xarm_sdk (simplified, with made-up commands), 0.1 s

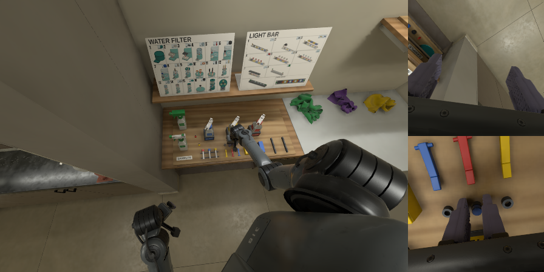R 311 -488 885, 0 0 -100, 70 72 0, 21. L 310 91 1148, 0 0 -100, 0 100 0, 94. Base. Head -50 65. Camera 199 -47 1886, 28 -33 -90, -77 -64 0
right.set_servo_cartesian([310.5, -487.5, 884.9, 180.0, -0.1, 135.8])
right.set_gripper_position(192)
left.set_servo_cartesian([309.7, 90.7, 1148.2, 180.0, 0.0, 180.0])
left.set_gripper_position(850)
base.move(0.0, 0.0, 0.0)
head.move(-50.0, 64.5)

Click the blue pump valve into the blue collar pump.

right.set_servo_cartesian([310.3, -487.6, 884.9, 180.0, 0.0, 135.8])
right.set_gripper_position(0)
left.set_servo_cartesian([309.6, 90.7, 1148.2, 180.0, 0.0, 180.0])
base.move(0.0, -0.1, 0.0)
